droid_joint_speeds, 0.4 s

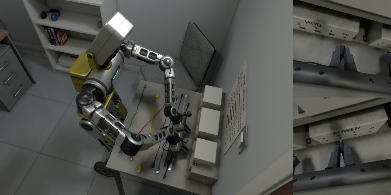R joints 83 26 -122 86 -147 46 -83, 579 -137 46, 65 2 -76, 2 -100 0, 11. L joints 79 5 -118 74 -141 57 -80, 568 1 46, 65 1 -76, 2 -100 0, 11. Torso joints 423. Base. Camera 502 -746 1285, -17 59 -79, 96 29 1

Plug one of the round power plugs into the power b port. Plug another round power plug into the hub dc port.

[-0.01, -0.04, 0.00, -0.11, 0.06, -0.06, -0.06, 1.00, 0.00, 0.00, 0.00, -0.01, 0.00, 0.00, 0.00, 1.00, 0.000, 0.000, 0.000, 0.000]
